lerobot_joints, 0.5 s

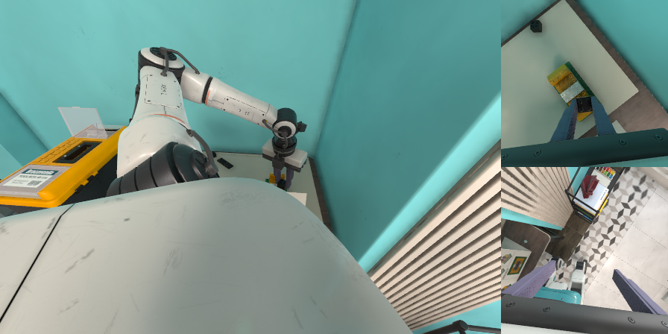R joints 133 39 -97 110 -51 98 -108, 343 -144 419, 0 0 -100, 0 -100 0, 128. L joints 29 103 -49 118 -101 61 62, 345 507 136, 16 13 -98, 61 -79 0, 30. Torso joints 377. Base. Head 73 40. Camera 94 82 606, 22 74 -64, 96 -29 0
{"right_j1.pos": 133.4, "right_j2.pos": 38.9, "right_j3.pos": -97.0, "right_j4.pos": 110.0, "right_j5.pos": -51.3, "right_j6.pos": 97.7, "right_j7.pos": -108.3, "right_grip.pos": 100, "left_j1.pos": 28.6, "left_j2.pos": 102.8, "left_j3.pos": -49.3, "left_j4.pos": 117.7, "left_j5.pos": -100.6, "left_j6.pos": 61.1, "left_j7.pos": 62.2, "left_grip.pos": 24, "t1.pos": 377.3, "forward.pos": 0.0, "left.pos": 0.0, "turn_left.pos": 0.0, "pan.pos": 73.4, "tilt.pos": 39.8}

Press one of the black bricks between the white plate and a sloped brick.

{"right_j1.pos": 133.4, "right_j2.pos": 38.9, "right_j3.pos": -97.0, "right_j4.pos": 110.1, "right_j5.pos": -51.3, "right_j6.pos": 97.7, "right_j7.pos": -108.3, "right_grip.pos": 100, "left_j1.pos": 26.6, "left_j2.pos": 98.1, "left_j3.pos": -49.6, "left_j4.pos": 114.6, "left_j5.pos": -105.7, "left_j6.pos": 66.2, "left_j7.pos": 92.1, "left_grip.pos": 16, "t1.pos": 377.3, "forward.pos": -0.1, "left.pos": 0.0, "turn_left.pos": 0.0, "pan.pos": 73.3, "tilt.pos": 39.8}
